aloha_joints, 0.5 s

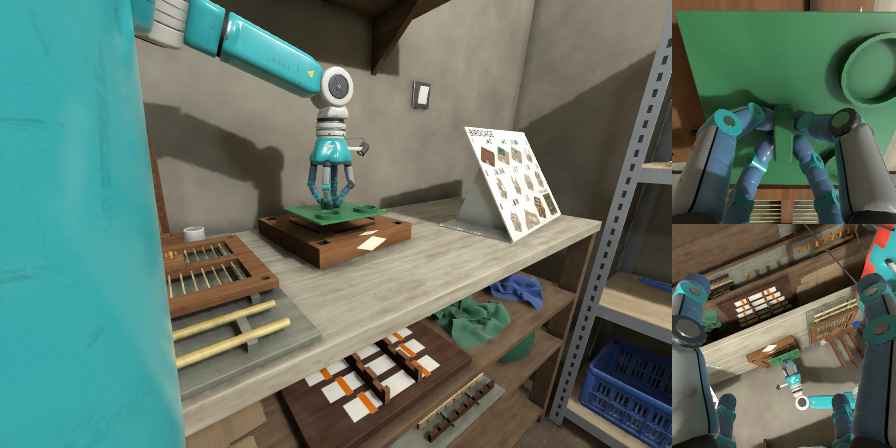R joints 78 80 -46 112 137 -80 -61, 368 -203 295, -15 62 -77, -39 68 62, 126, tips 0 -73 123, 72 0 123, 0 72 123, -72 0 123. L joints 99 92 -111 88 -70 72 -37, 440 538 108, -1 -1 -100, 70 -71 0, 17, tips 0 15 122, 15 0 122, 0 -16 122, -15 0 122. Torso joints 378. Base. Head 55 16. Camera 131 77 216, 55 79 -28, 82 -57 0
[1.722, 1.606, -1.932, 1.541, -1.218, 1.261, -0.646, 0.13, 0.000, 0.015, 0.122, 0.015, 0.000, 0.122, 0.000, -0.016, 0.122, -0.015, 0.000, 0.122, 1.361, 1.401, -0.810, 1.958, 2.389, -1.404, -1.061, 1.00, 0.000, -0.073, 0.123, 0.072, 0.000, 0.123, 0.000, 0.072, 0.123, -0.072, 0.000, 0.123, 0.378, 0.000, 0.000, 0.000, 0.960, 0.281]

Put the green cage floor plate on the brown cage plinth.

[1.585, 1.419, -1.960, 1.077, -1.065, 1.233, -0.886, 0.02, 0.000, -0.003, 0.111, -0.014, -0.001, 0.101, 0.001, 0.013, 0.101, 0.013, -0.001, 0.102, 1.358, 1.402, -0.810, 1.959, 2.389, -1.403, -1.063, 1.00, 0.000, -0.073, 0.123, 0.072, 0.000, 0.123, 0.000, 0.072, 0.123, -0.072, 0.000, 0.123, 0.379, 0.000, 0.000, 0.000, 0.960, 0.281]
